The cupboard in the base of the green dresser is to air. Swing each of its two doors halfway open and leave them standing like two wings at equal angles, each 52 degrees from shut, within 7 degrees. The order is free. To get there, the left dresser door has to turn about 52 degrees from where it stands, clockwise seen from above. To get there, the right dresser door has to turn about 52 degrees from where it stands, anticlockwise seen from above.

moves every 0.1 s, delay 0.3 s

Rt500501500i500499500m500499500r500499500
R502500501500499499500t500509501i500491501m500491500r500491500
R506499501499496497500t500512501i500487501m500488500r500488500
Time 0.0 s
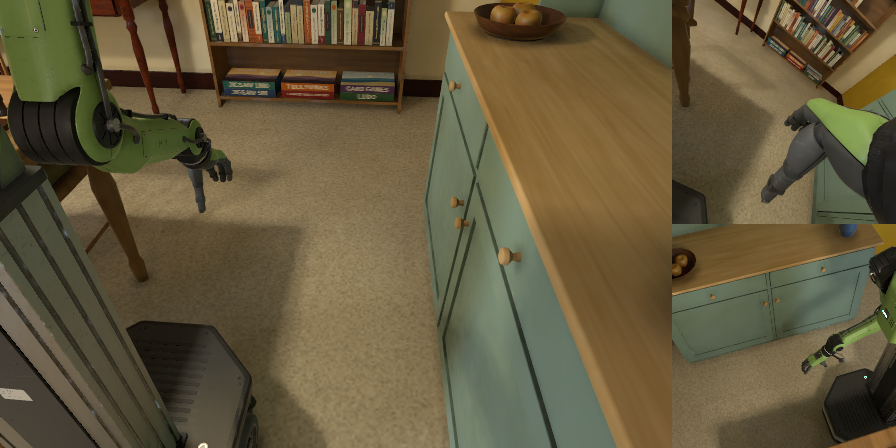C540 R427643451500600500510500599096t515488623i521606624m504606625r487607622e421557364

R514497503499492492500t500515501i500486501m500488500r500488500
R523495506498488488500t500513500i500488500m500488500r500488500
R533493508496483483500t500512500i500489500m500488500r500488500
R541491510495479479500t500511500i500490500m500488500r500488500
R546489511494476477500t500505500i500495500m500495500r500495500
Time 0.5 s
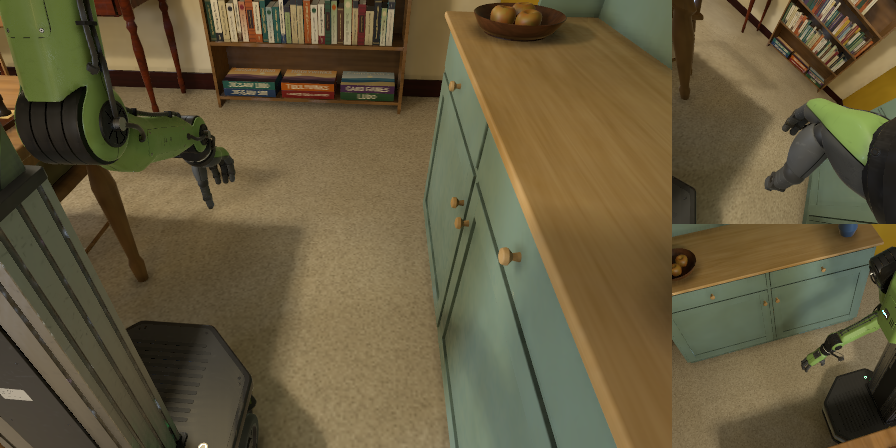C540 R431642452508600499502501600074t515502624i521590626m504593625r488593622e423557365

R547488511492476476500t500503500i500497500m500495500r500496500
R548487510491476476500t500502500i500498500m500499500
R549486509490476476500t501512499i500492499m500496499r500498500
R550485508489476477500t500503500i500497500m500498500
R551485508487477477500t500498500i500502500m500499500
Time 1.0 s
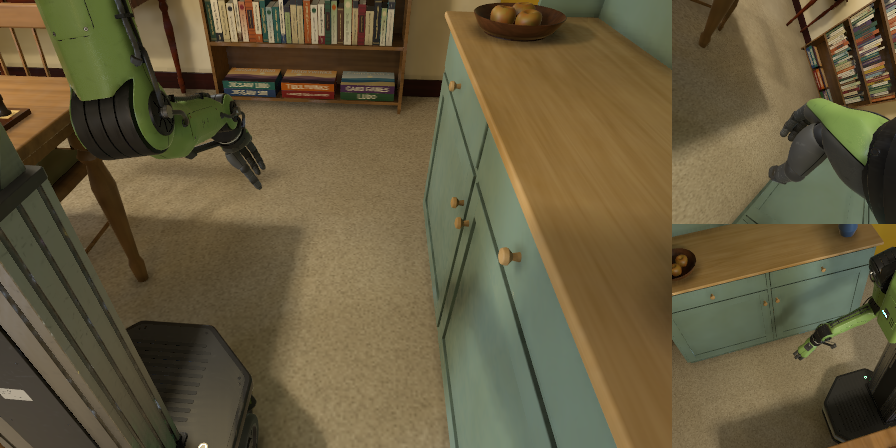C540 R452637456542591499470515594051t515514624i521580626m504581625r488581622e435558369

R551484508486477477500i500504500
R551482507485477478500
R552481506484478478500
R553480506482479479500
R553478505481479480500
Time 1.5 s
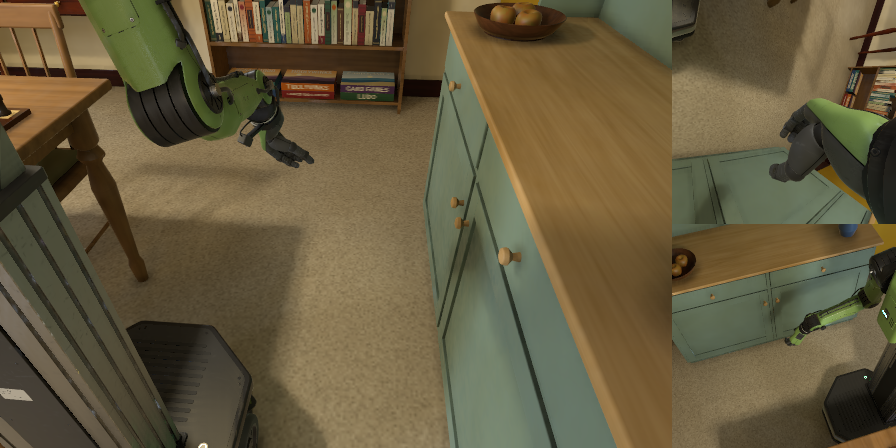C540 R479629461574567507448551568046t515516624i521578625m504578625r488579622e449557376

R553477505480479480500
R553476504479480481500
R554474504477481482500
R555471503476481483500
R556469502475482484500
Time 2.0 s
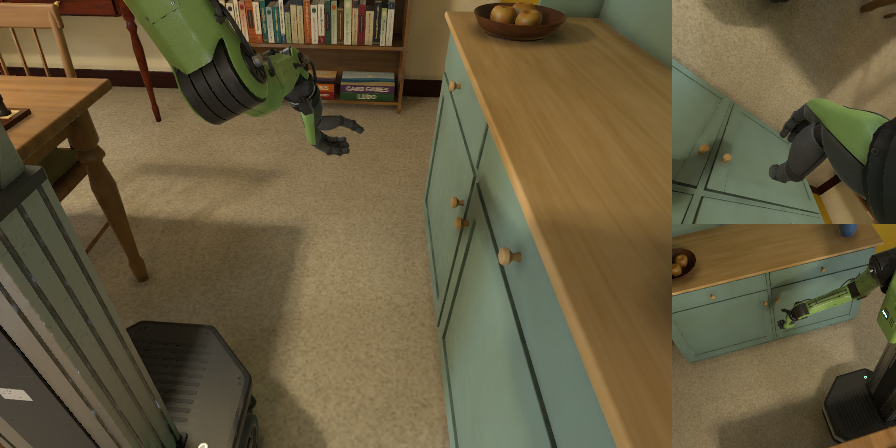C540 R509616464589539524457588520048t515515624i521578625m504578625r488579622e462552384

R555467501474483486500
R553466501474484487500
R546469500477486490500
R538473499481490493500
R527479499486493495500
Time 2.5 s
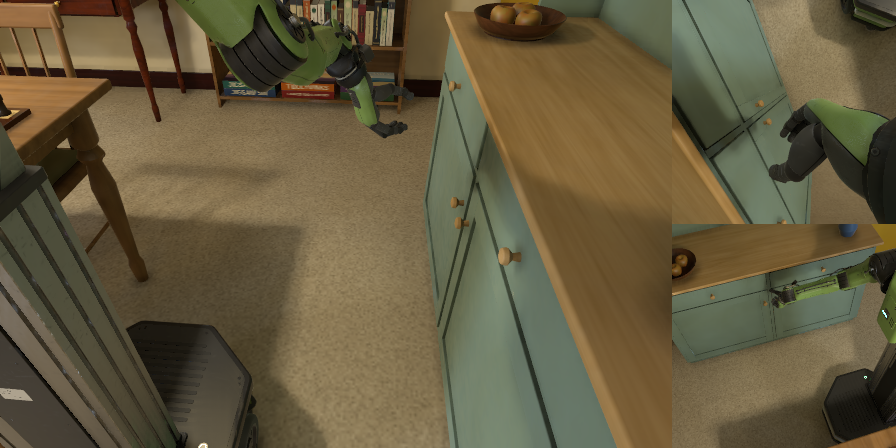C540 R537600466588528539485593468048t515515624i521578625m504578625r488579622e474545393

R518486499491496497500
R509493498495498498500
hold
R500499499
hold
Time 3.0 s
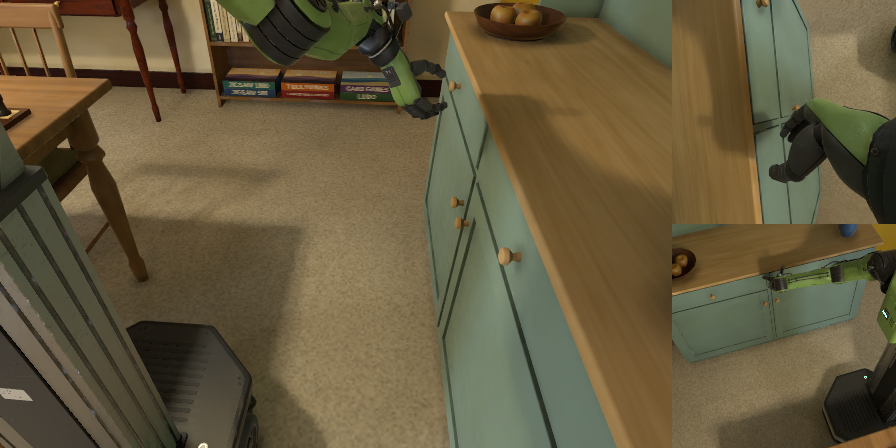C540 R552590466585531544500582443048t515515624i521578625m504578625r488579622e481539399

hold
R500501500500500500500
R500504500e500504500
R500508500e500509500
R499513500e500514500
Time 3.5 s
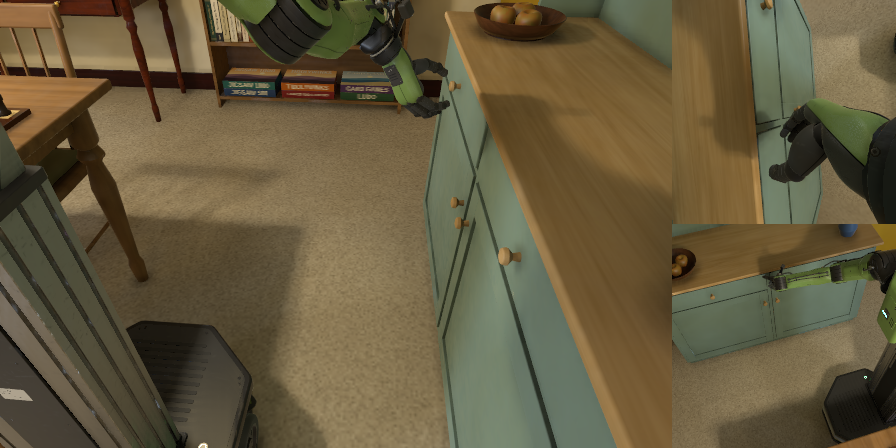C540 R553590466584531544501581442048t515515624i521578625m504578625r488579622e482538399

R500517500e500518500
R500521500e500521500
R500525500e499523501
R499528501e498524502
R499527501e499524501
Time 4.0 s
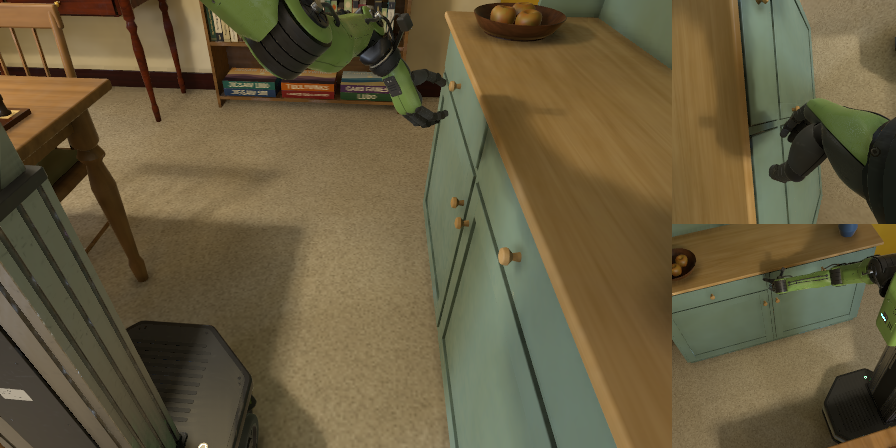C540 R553596466584531544501581442048t515515624i521578625m504578625r488579622e482543399

R499525501e499523501
R500524500e500523500
R500523500e500523500
R500523501e500523500
R499523501e500523500
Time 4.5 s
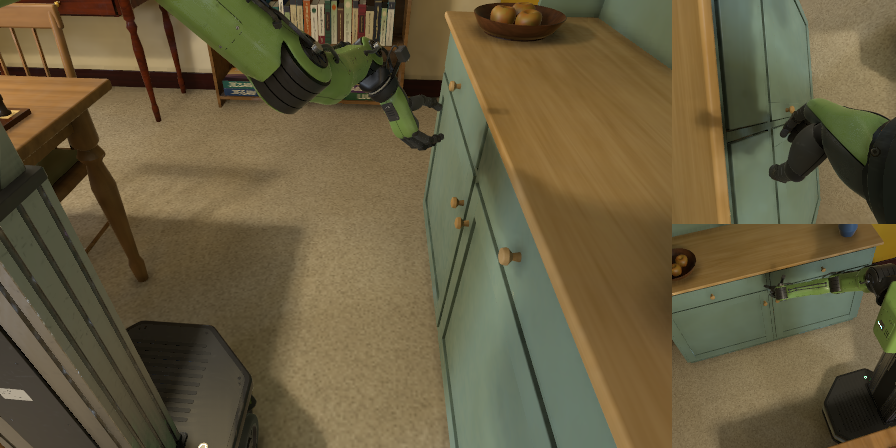C540 R553610466584531544500581442048t515515624i521578625m504578625r488579622e481556399

R499523501e500523500
R500523500e500523500
R500524500e500523500
R500524500e500523500
R499524500e500523500
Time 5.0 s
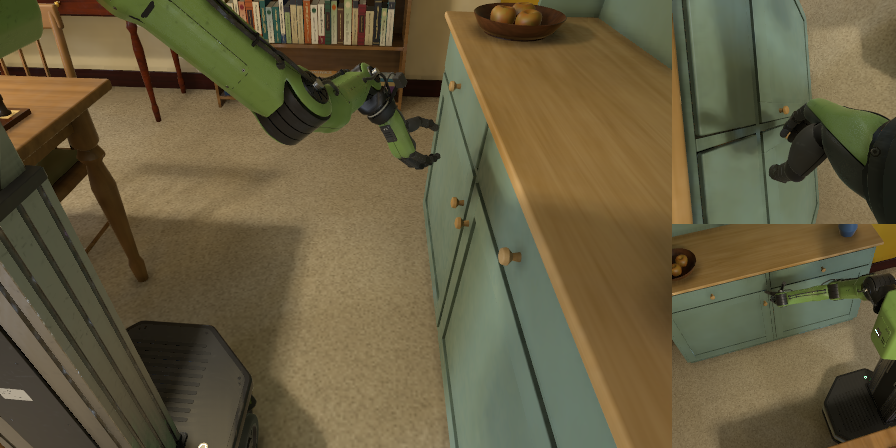C540 R553622466584531544500581442048t515515624i521578625m504578625r488579622e481568399

R499524500e500523500
R500523500e500523500
R500524501e500523501
R500524501e500523501
R499524501e500523500
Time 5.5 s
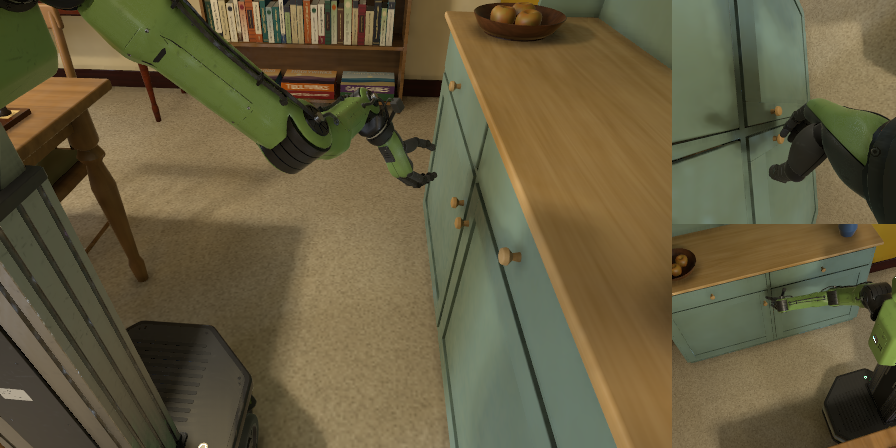C540 R553633466584531544500581442048t515515624i521578625m504578625r488579622e481581399

R499523500e500523500
R500524500e500523500
R500524500e500523500
R500524500e500523500
R499523500e500523500
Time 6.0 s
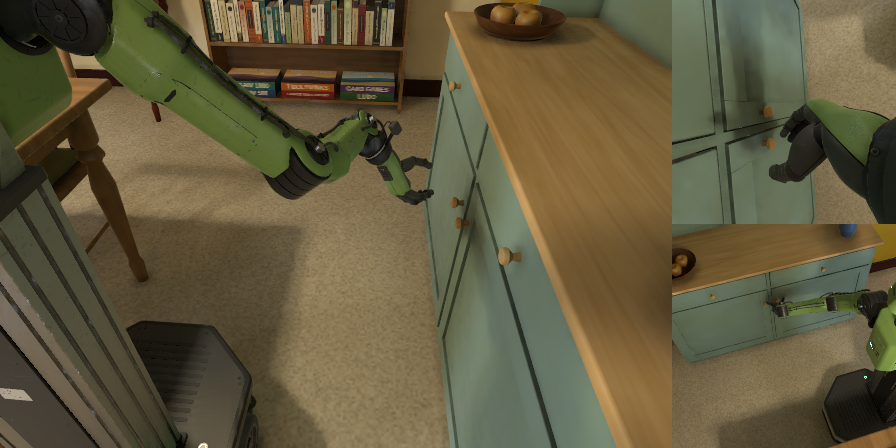C540 R553646466584531544500581442048t515515624i521578625m504578625r488579622e481593399

R500521500e500523500
R500517501e501522499
R500513500e501516499
R500509500e500510500
hold
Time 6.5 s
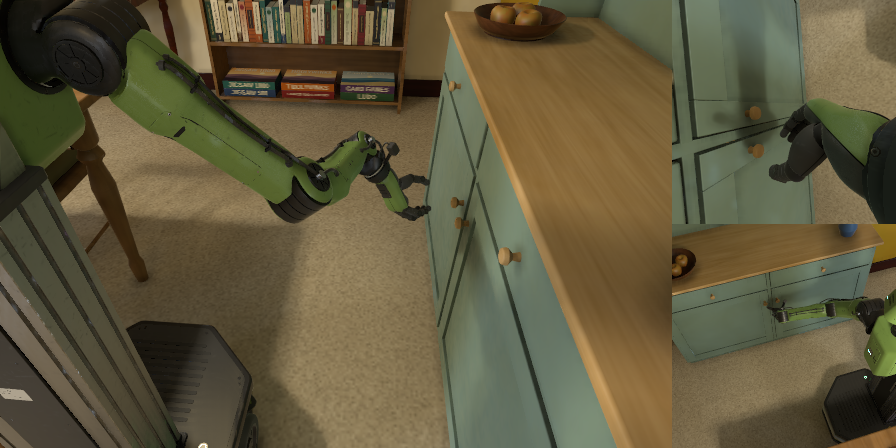C540 R553659466584531544501581442048t515515624i521578625m504578625r488579622e482606399

hold
hold
hold
R503501500
R508502501
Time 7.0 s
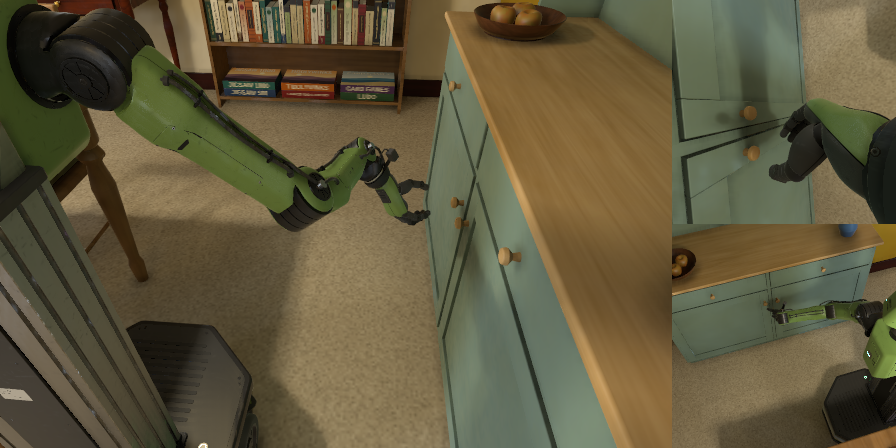C540 R553662466584531544501581442048t515515624i521578625m504578625r488579622e482610399

R515503502499500500500
R522504504498500501500
R526504504498500501500
R527505504498500502500
R527505504499500502500
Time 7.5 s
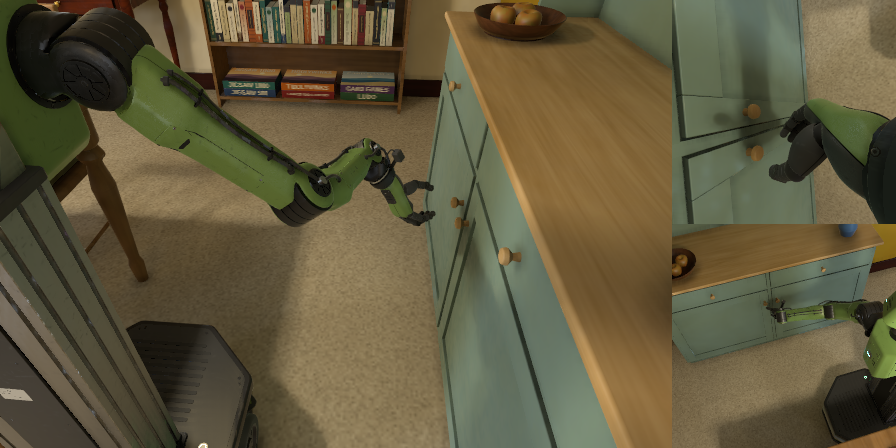C540 R558663466584531543500581441048t515515624i521578625m504578625r488579622e482610401

R525504504500499502500
R520503504501499502500
R514502503501499502500t500505500i500496500m500496500r500496500
R507502502i500495500m500495500r500495500
R503501501t500505500m500495500r500495500
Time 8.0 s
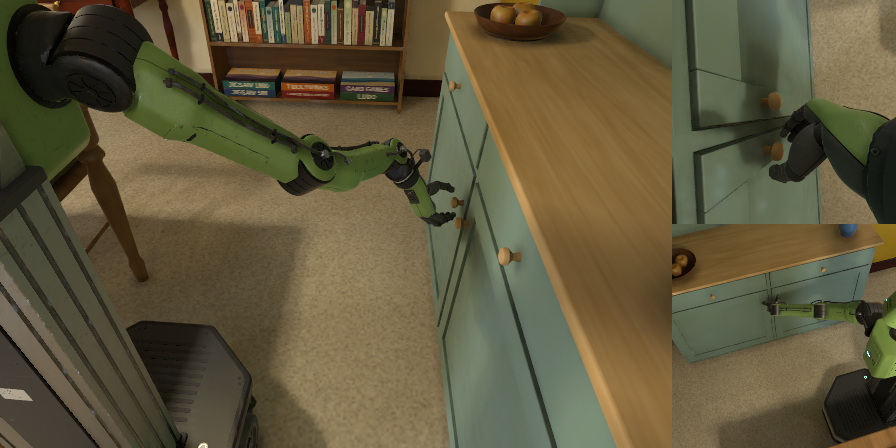C540 R571665468583535544498580440048t515515624i521578625m504578625r488579622e483604416

R501500500t500504500i500496500m500495500r500495500
R501500500500500500500t500504500i500496500m500495500r500495500
Rt500504500i500496500m500495500r500495500
Rt500504500i500496500m500495500r500495500
Rt500504500i500496500m500495500r500495500
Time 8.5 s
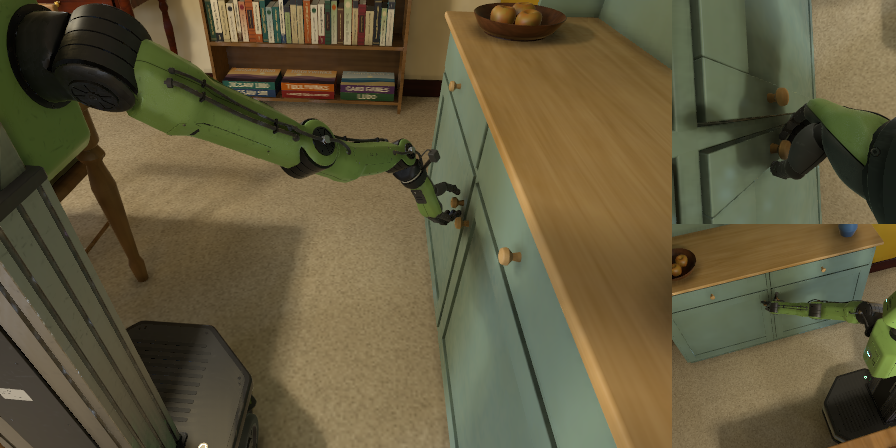C540 R574666469582536545498580440035t515521624i521572625m504571625r488572622e484600423

Rt500504500i500496500m500495500r500495500
Rt500504500i500496500m500495500r500495500
Rt499505500i500496500m500500499r500494500
Rt499500500i500496500m500501500r500494500
R498499500500501500500i500496500r500494500
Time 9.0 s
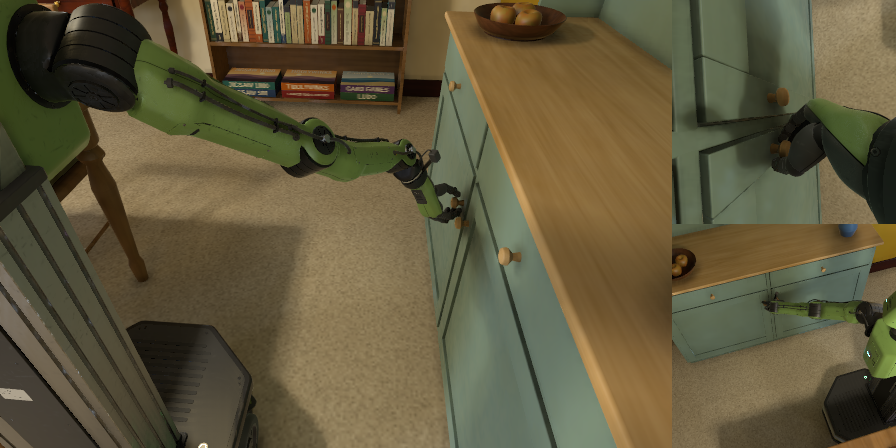C540 R575666469582536545497580440023t516527625i521566625m504564626r488564622e484600423

R496500501i500496500r500494500
R491500502499501501500i500495500r500494500
R486500503498502501500t500505499i500498499m500498499r500501500
R477500504498503502500t501511497i500496498m500496498
R469499506498504502500
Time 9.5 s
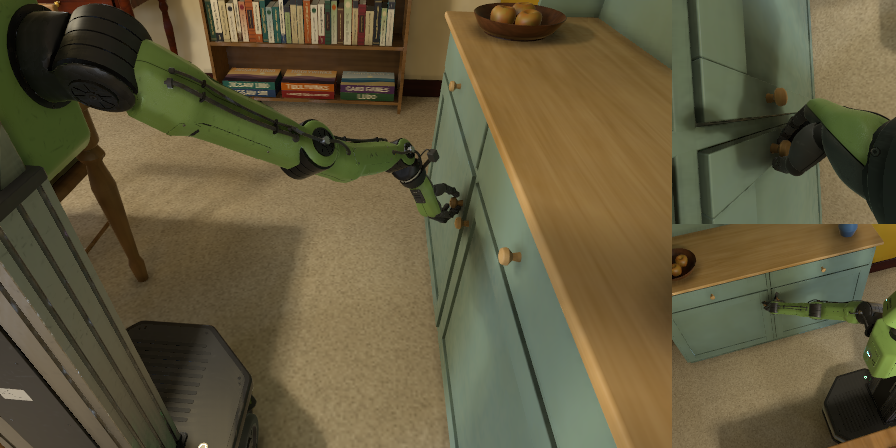C540 R574666469582536544497580441021t515527625i521561625m504566626r488556622e484600423

R459499508498505504500t501511497i499494498
R452499510498505505500t501511497i499493498m500496499
R447499513499505506500t501513497i499492498
R446499516500504507500t501514496i500492497m500495498
R446499518500503508500t500514496i500491497
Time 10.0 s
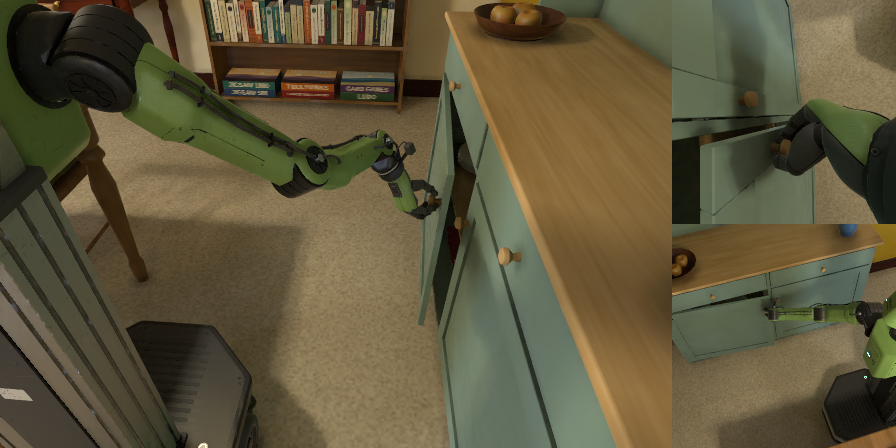C540 R558666473583542537488577438016t515531624i521560625m504564625r488557622e481607417

R448499520501502508500t498513496i500491497m501494498r500499500
R450498522501502508500t497512496
R452498523502501508500
R458498522502501507500
R464499520502500506500
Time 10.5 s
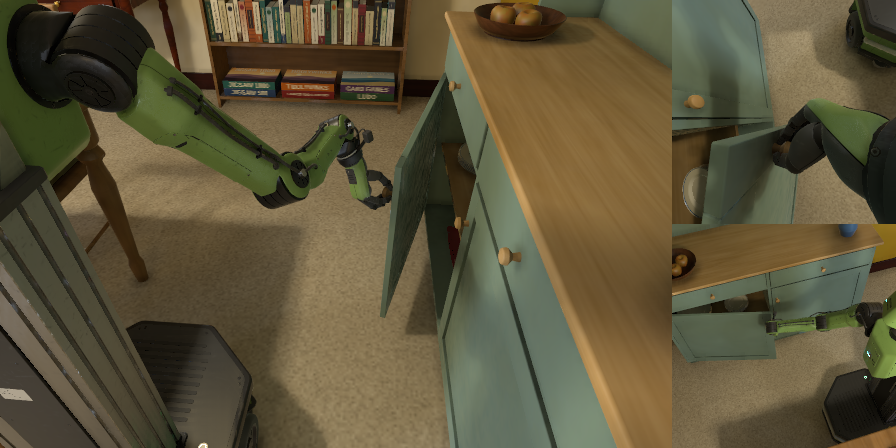C540 R530666482579553532474575439011t517534623i521558624m504563625r488557622e472614418

R472499517502500505500
R477499514502500504500t497509497i500494498m500495498
R485499509501500503500t499503499i500498499m500498499
R491499506t500499500i500501500m500501500r500501500
R496499503t500498500i500502500m500502500r500503500
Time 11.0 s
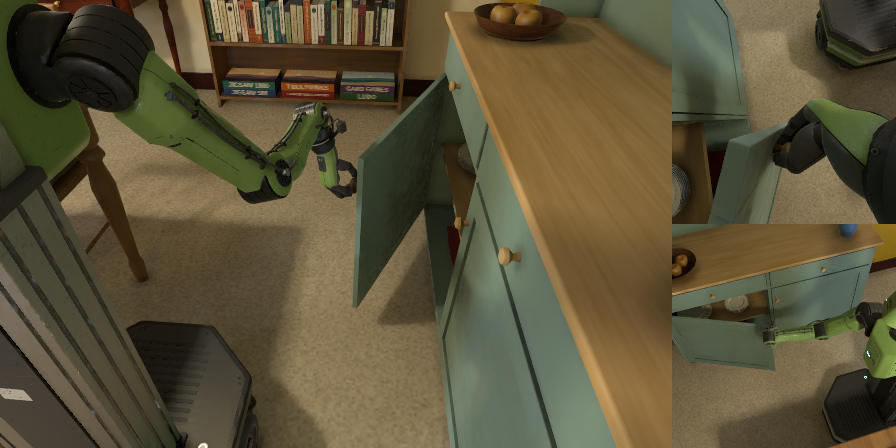C540 R511666492573561533464574442011t517534623i521558625m504564626r488556622e463617425

R498499501t500497500i500503500m500503500r500504500
Rt500496500i500504500m500504500r500505500
Rt499487500i500515500m500512499r500513500
Rt498486501i500516501r500518500
Rt498488501
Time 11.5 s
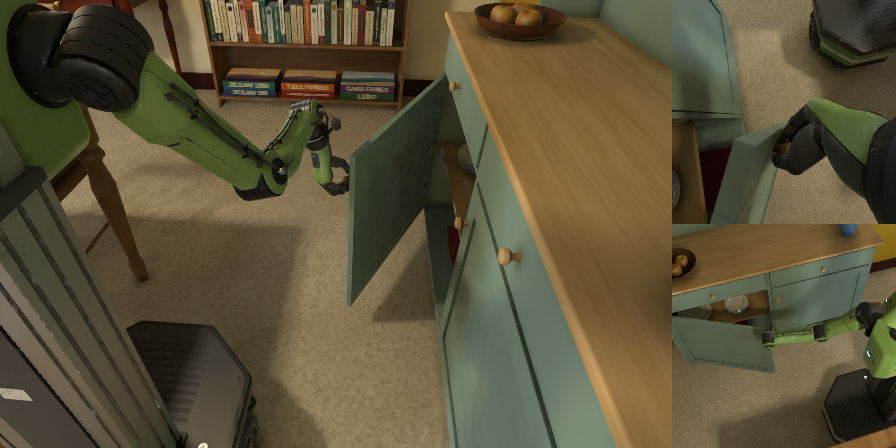C540 R507666494571562533463573443018t517531623i521561625m504567626r488559622e460617427

Rr500508500
hold
hold
R498498498
R495496496501499499500
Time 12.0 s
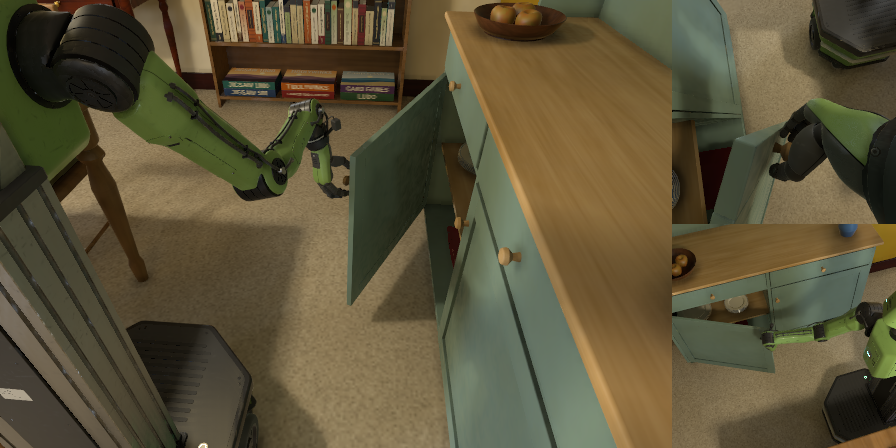C540 R507666494571562533463573443047t515516625i521578626m504578625r488578622e460617427

R489492492502498498500
R485489486503497498500
R482487480506495496500
R483488473508493494500
R492492466509491492500
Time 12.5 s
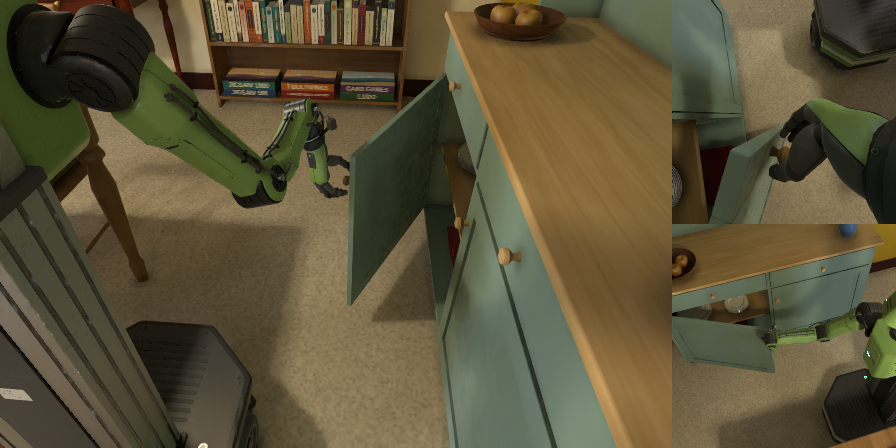C540 R504664492571560536465575444047t515515625i521578626m504578625r487578622e460619424

R504497463509488490500
R519502467508486488500
R529504475506485487500
R534504487505485488500
R534503497505484489500
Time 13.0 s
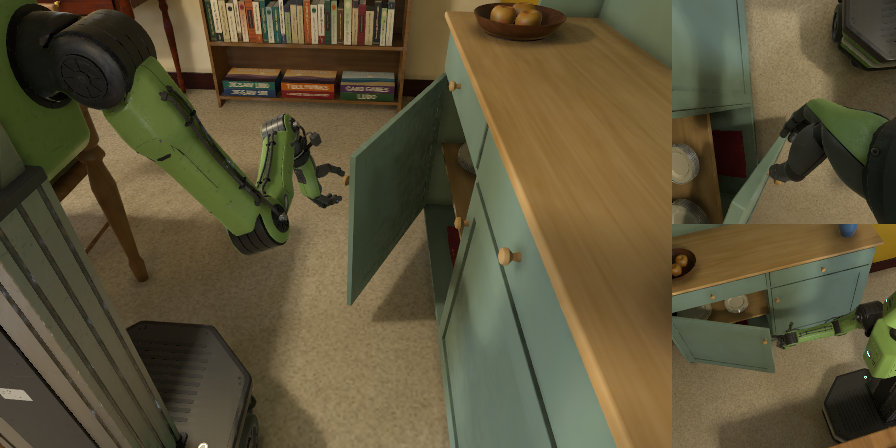C540 R500659477571544555485586451047t515515625i521578626m504578625r487578622e463624398

R531501507506484491500
R526498515508483492500
R520496522509483493500
R514495525509484495500
R509494525509486496500
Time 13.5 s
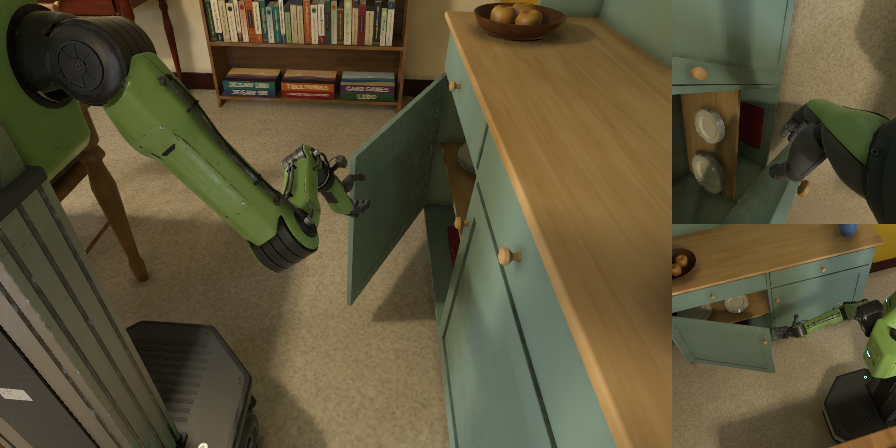C540 R515660474561525575513590459047t515515625i521578626m504578625r487578622e476615380

R505494522509489497500
R496496519507492499500
R487498517505496501500
R479500516504499503500
R474501517503500505500
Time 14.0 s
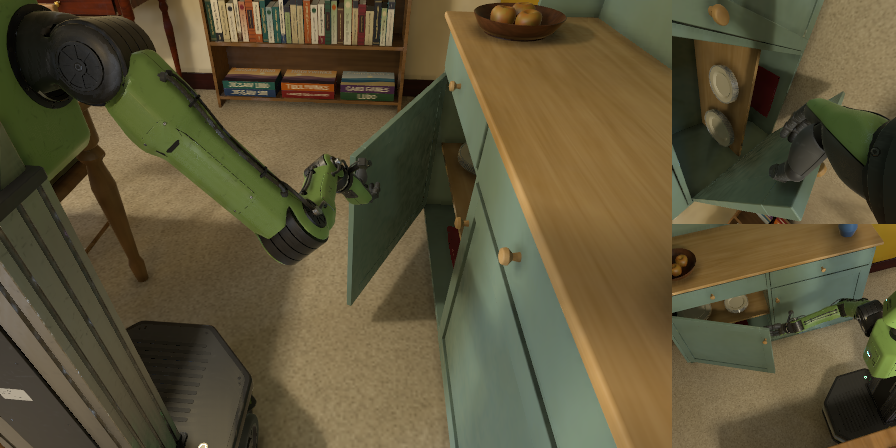C540 R522656487539506592530594482047t515515625i521578626m504578625r488578622e480612381

R469501519503500506500
R465501522503501507500
R463502526504501508500
R463502529504500509500
R464502531504500509500r500500499
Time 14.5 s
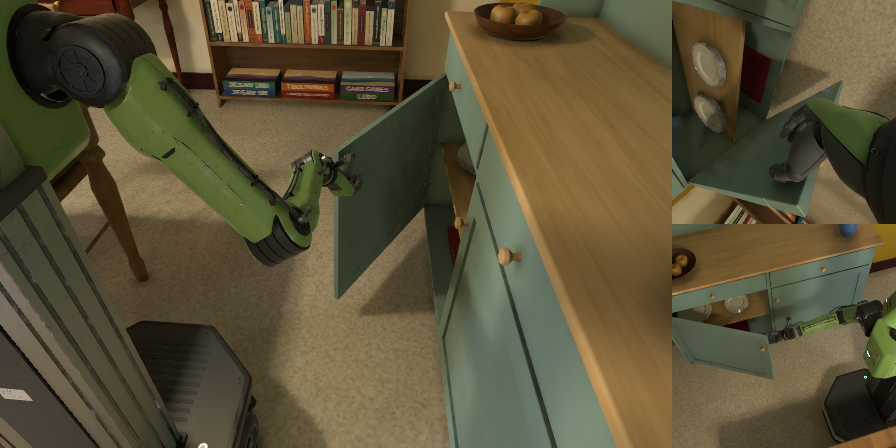C540 R509656497537502593523597488047t515515625i521578626m504578625r488579622e473618386

R465502531503500509500
R468502530502500508500
R471502529502500507500
R476502526502500506500
R479501523501500506500
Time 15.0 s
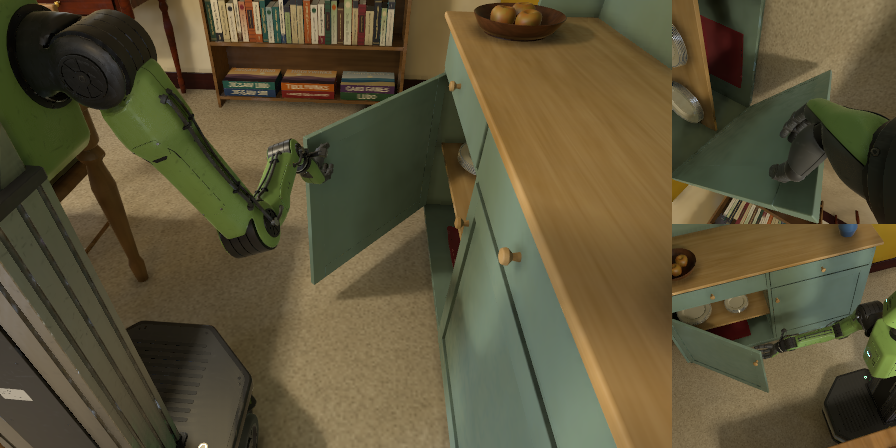C540 R491657513537502593508600495048t515515625i521578626m504578625r488579621e458626398

R483501519501500505500
R486501516500500504500
R490501511
R493500507500500501500
R499500499
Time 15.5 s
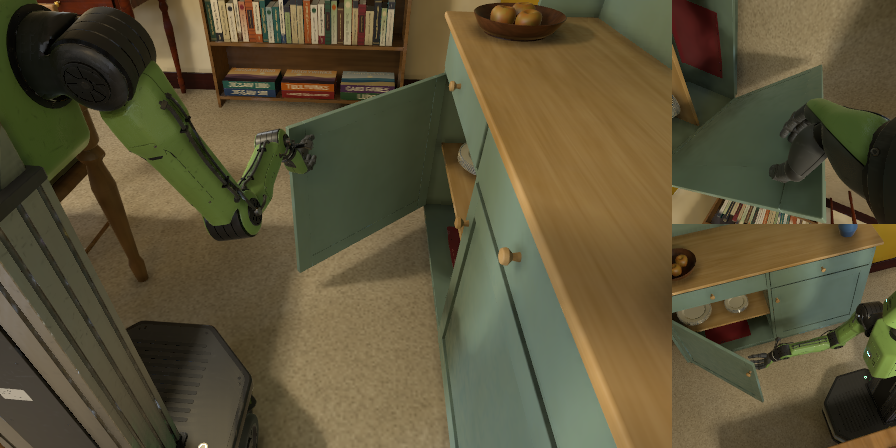C540 R481658525537503593498600497048t515515625i521578626m504578625r488579621e449628411

R505500492
R508500488500501499500
R508500488501501499500
R505500492
R502500497
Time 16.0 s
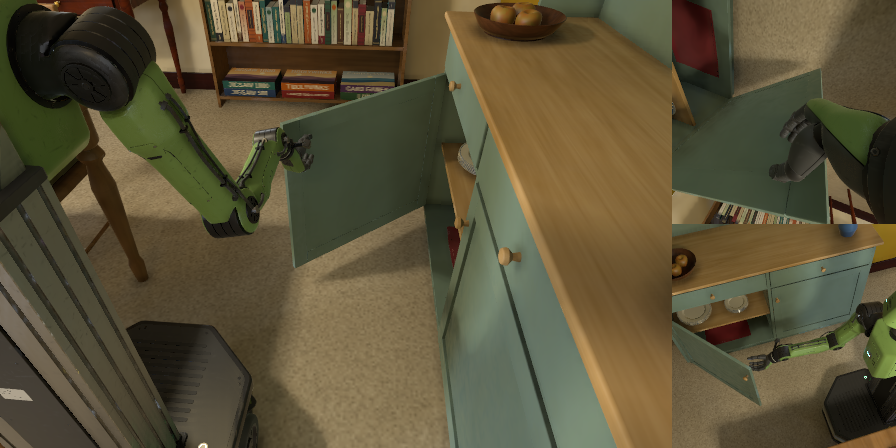C540 R480658525538504593496600497048t515515625i521578626m504578625r488579621e447628413

hold
hold
R500498500
R500491500e500492500
R500482500e500483500
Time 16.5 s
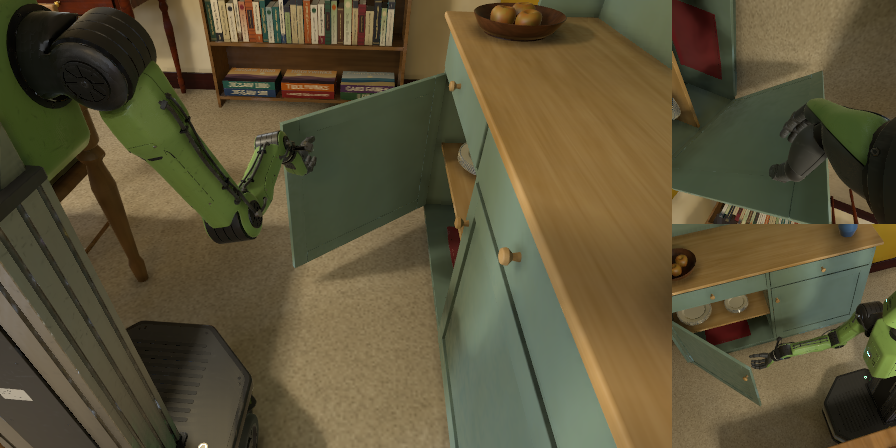C540 R482658523538503592497600498048t515515625i521578626m504578625r488579621e449628409

R500475500e500477500
R500473500e501477500
R500475500e501478500
R500478500e500478500
R500481500e500478500
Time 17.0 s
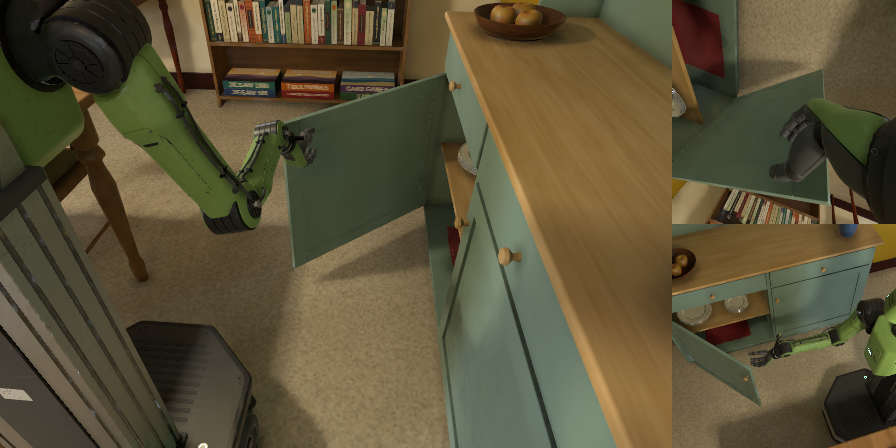C540 R481651523538503592497600498048t515515625i521578626m504578625r488579621e449622409

R500488500e499481501
hold
hold
hold
hold
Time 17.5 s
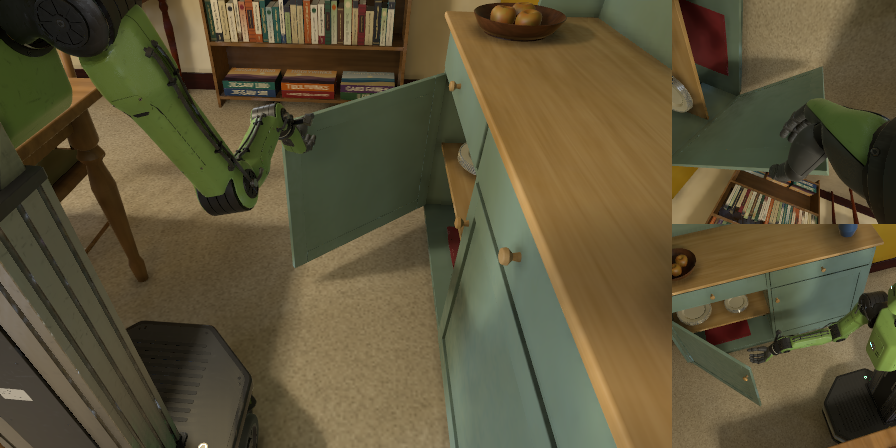C540 R482640523538503592497600498048t515515625i521578626m504578625r488579621e449611409

hold
R504501497499501500500
R509503493499502500500
R516507487499503499500
R524510480499504499500
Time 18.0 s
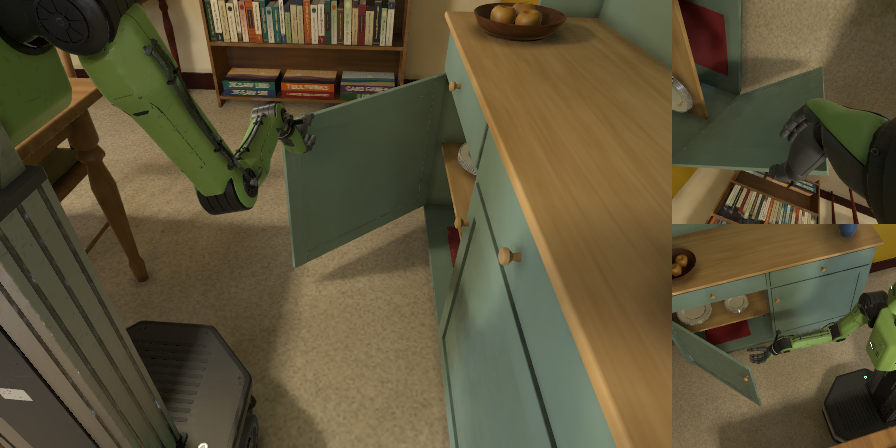C540 R482640523538503592497600498048t515515625i521578626m504578625r488579621e449611409

R534514472498506499500
R542517466497508499500
R547519461496509498500
R550519458495509498500
R550518456495510498500
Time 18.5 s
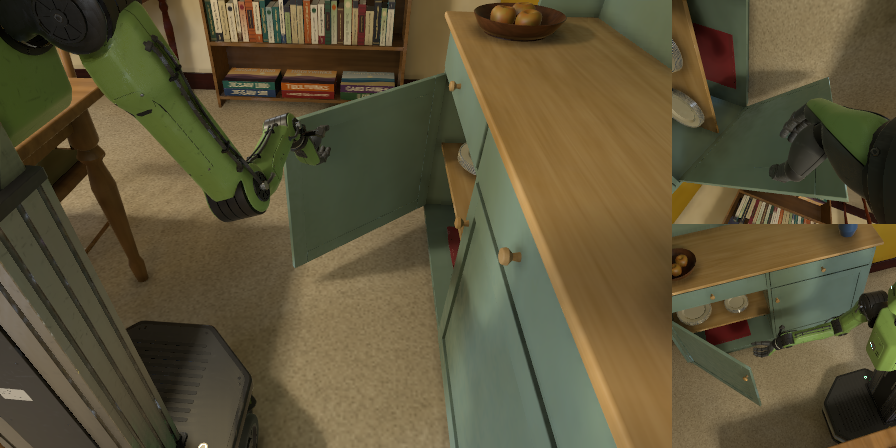C540 R494646512546505589498600495048t515515625i521578626m504578625r488579621e455610403

R550517455496510499500
R549516454496511499500
R548515453496511499500
R547513452496511499500
R547512451496511499500
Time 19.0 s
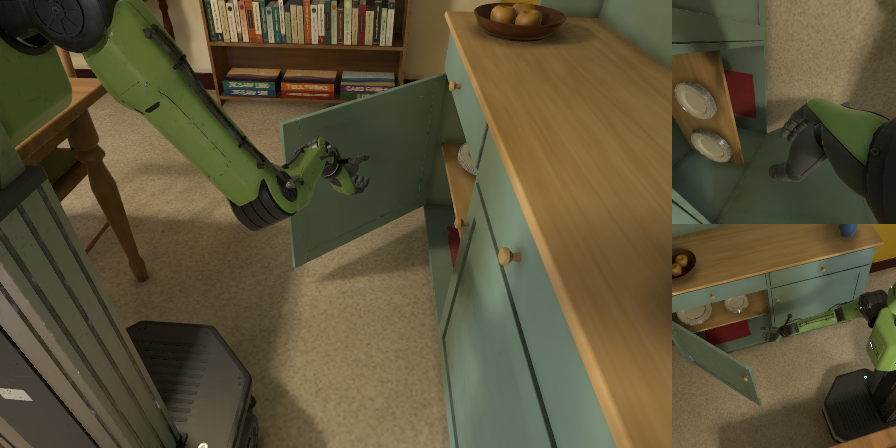C540 R520656489560510579499599488048t515515625i521578626m504578625r488579621e468604392

R546511450496512499500
R544510449496513499500
R541507450497512499500
R538506454498511499500
R535504468499509498500
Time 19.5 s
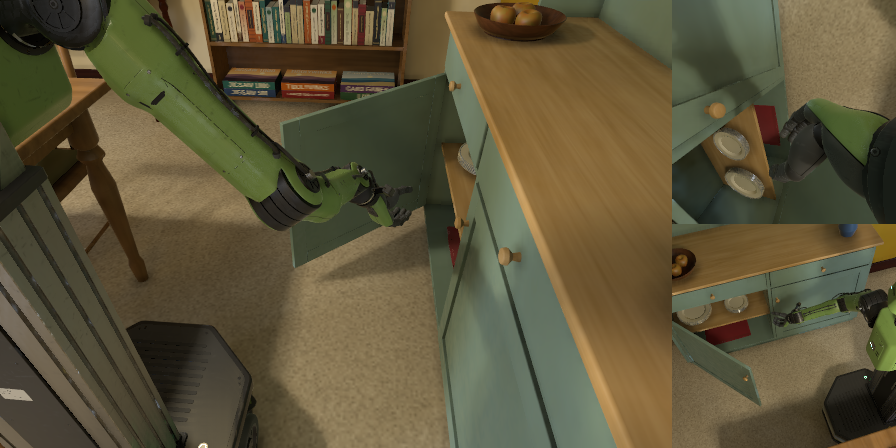C540 R545663463575514564497598481048t515515625i521578626m504578625r488579621e478597384

R532503484500506498500
R527501503501502497500
R521501515501499497500
R518501514
R516501505500500498500t500505500i500495500m500496500r500496500
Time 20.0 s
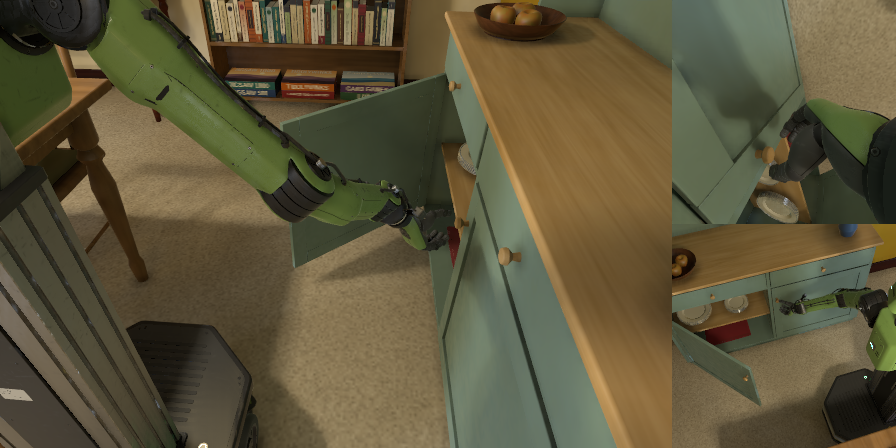C540 R562665445584513552497598480048t515515625i521578626m504578625r488579621e482593384

R511501499500501499500r500495500
R507500498t500505500i500494500m500496500
R503500499500501500500t500505500i500494500m500496500r500496500
Rt500504500i500494500m500496500r500496500
Rt500504500i500494500m500496501r500496500
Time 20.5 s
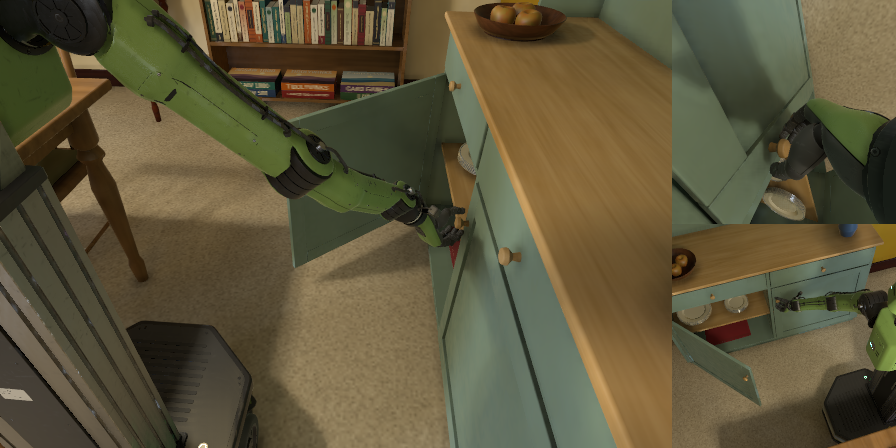C540 R572666449584510553501598481040t515519625i521573626m504575625r488575621e482593399

Rt500505500i500494500m500496501r500496500
Rt500505500i500494500m500495500r500496500
Rt500505500i500494500m500494500r500496500
Rt500505500i500494500m500494500r500496500
Rt500505500i500498500m500494500r500496500
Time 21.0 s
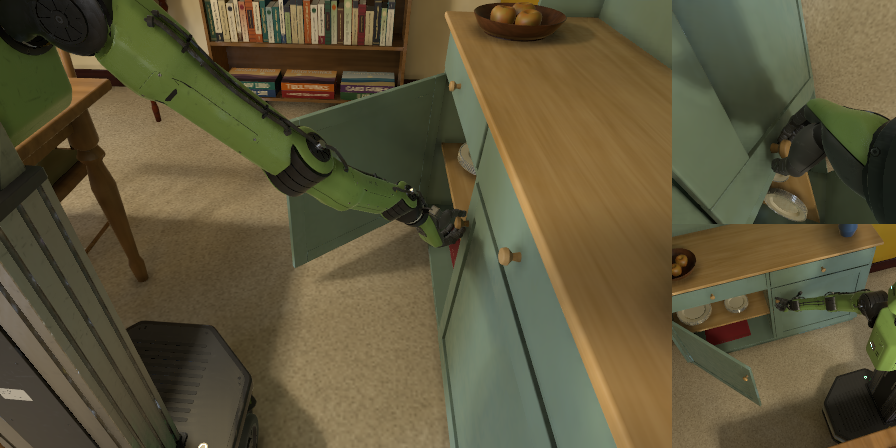C540 R572666449585510552501598481026t515526625i521564626m504569626r488569621e482593400

Rt500503499i500496499m500498499r500493500
R499499500t500509497i500493497m500497498r500491500
R498499500500499500500t501515495i500489496m500496497
R494499500500498500500t501517495i499489496m500495498
R490499500499496500500i499488496m501494498
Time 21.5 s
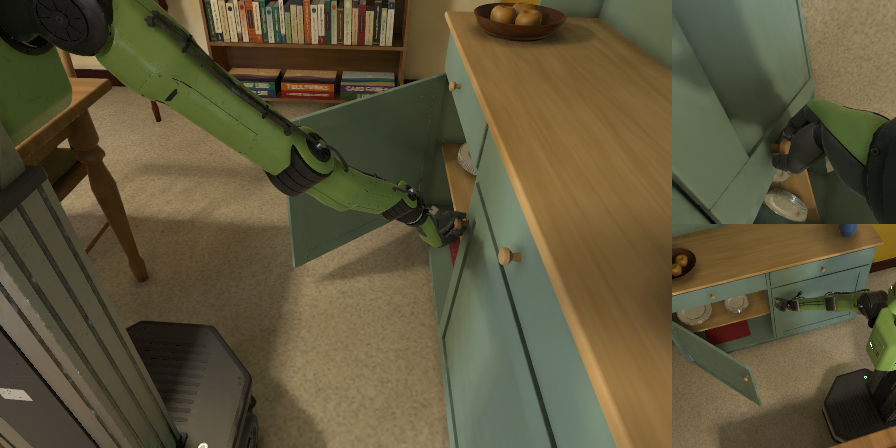C540 R572666449585510552501598481017t516530625i521560626m504564626r488561621e482593400

R484499499499495500500
R478499499500493501500t500515495
R469498498500491501500m500495498
R460498497499488502500
R452498495498486503500
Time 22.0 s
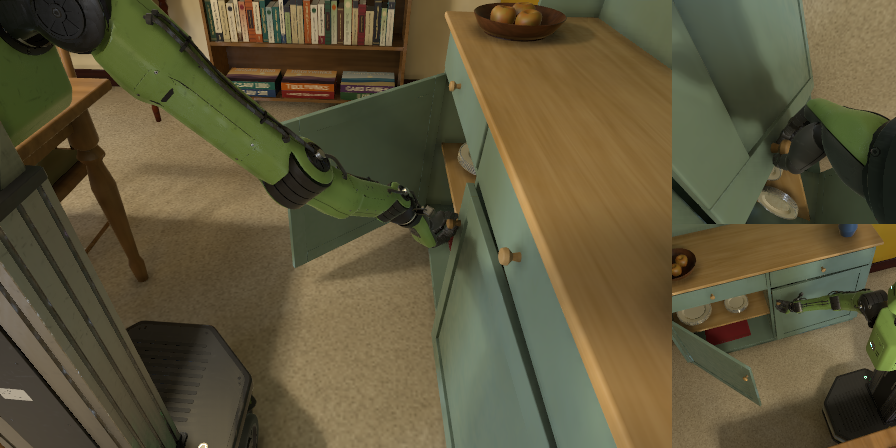C540 R567666449582511557501598480015t516532624i521559626m504563625r488556621e482593393

R448498493497484503500
R447498491497483503500
R447498489497483504500
R448498487497483504500
R448498485497483504500
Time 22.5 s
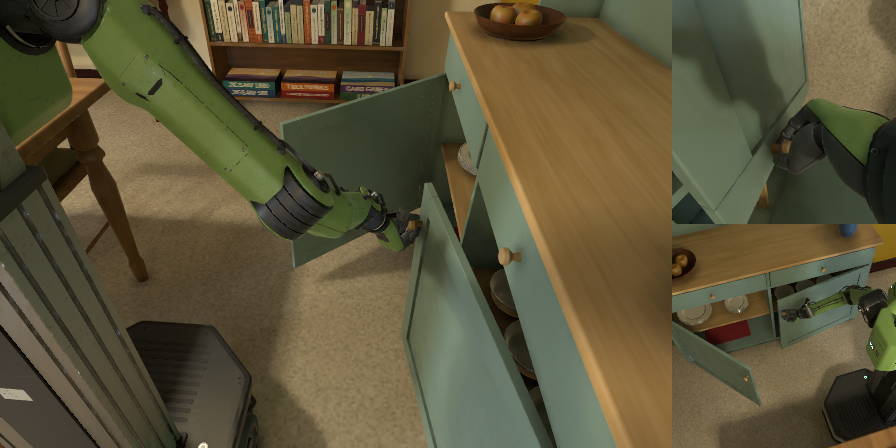C540 R542666448566517574501597477013t516533624i521559625m504563626r488556621e482590372

R449498484497483504500t498512496m501493497
R449499482497483503500
R450499480497483503500t499509497m501492496
R450498478498484504500
R450499476499484504500
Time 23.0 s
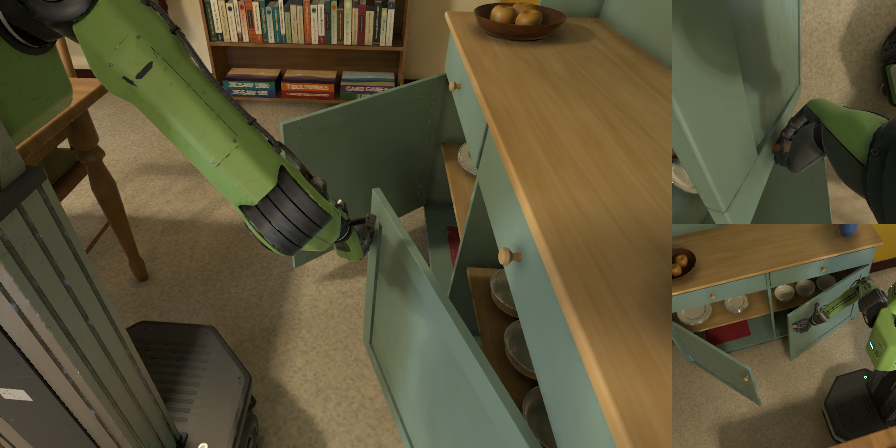C540 R513666442540525588500596472010t516536623i521559625m504564626r488556621e481583356

R450499474499484504500
R451499472500485503500
R453499471501487503500
R454500469502488503500
R454500467503489502500
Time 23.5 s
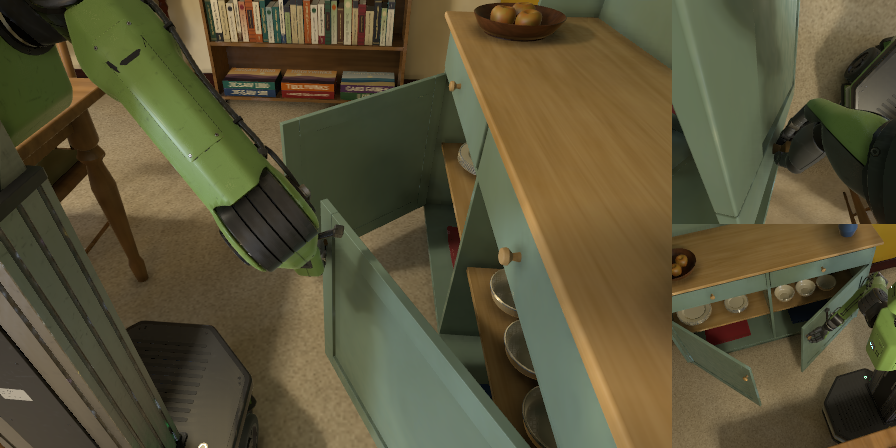C540 R486666430513530594502595470011t516535623i521558625m504565626r488556621e477577343

R456500466504491502500
R458500466506492501500
R464500468508494501500
R470500472510496500500
R478500479509498500500
